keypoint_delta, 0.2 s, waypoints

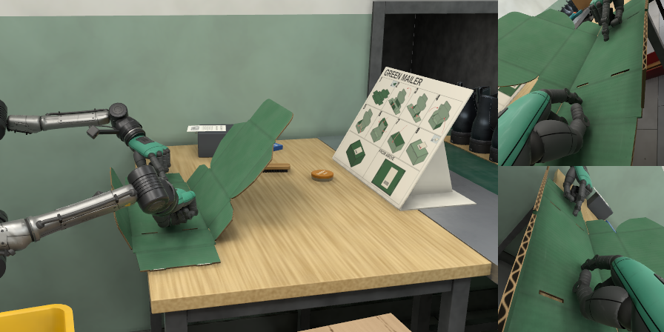R -148 469 1074, 17 94 30, 4 -31 95, 0, tips 33 78 95, 26 111 121, 6 40 64, -10 38 59, -22 38 55. L -239 470 1382, 22 95 -20, -71 30 64, 0, tips 33 -78 94, 29 -110 121, 5 -40 64, -10 -37 59, -22 -37 54. Base. Camera 1211, 0 29 96, 100 0 0

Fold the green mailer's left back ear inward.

R499503501500501495500502495t500500500i502491503m500500500r500499500l501499501 L499505498494501504494503504t500500500i502514505m500500501r500500500l500500500 B500500500
